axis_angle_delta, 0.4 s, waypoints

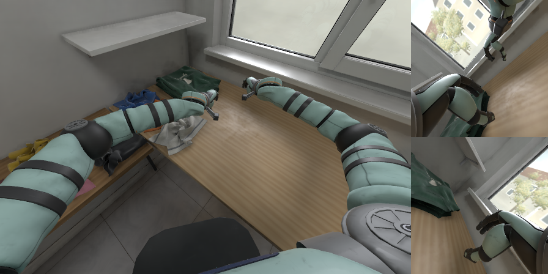R 681 -345 990, 45 -4 -89, 89 -9 45, 44, tips 13 11 104, 18 67 105, 4 67 105. L 614 -162 986, 37 -26 -89, -73 51 -45, 45, tips 13 -11 104, 17 -68 105, 4 -68 105. Base. Head -12 46. Camera 126 -19 1385, 60 -14 -78, -20 -98 2

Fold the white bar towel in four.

right position: -1.2 5.0 -0.7; rotation: -0.04 0.55 0.83 9.0; gripper: 3.3; thumb: 0.0 0.4 0.0; index: 0.0 -0.4 0.0; middle: 0.0 -0.4 0.0
left position: -2.6 4.3 -0.7; rotation: 0.16 0.40 0.90 11.1; gripper: 1.4; thumb: 0.2 -2.5 -0.4; index: 0.0 1.7 -0.2; middle: 0.0 1.0 -0.1
base: -0.1 0.0 0.0
head: 0.1 -0.1
